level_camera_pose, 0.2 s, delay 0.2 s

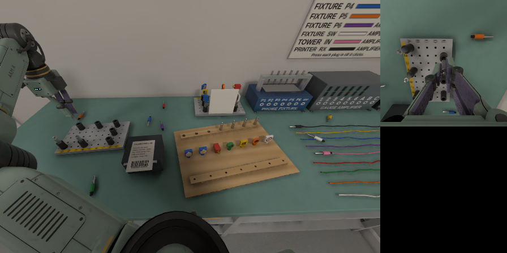R -475 337 427, 0 100 0, -12 0 99, 9. Base. Camera 451, 0 70 71, 100 0 0
R381584357500600500488500599009 B500500500

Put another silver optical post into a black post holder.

R381589357500600500488500599000
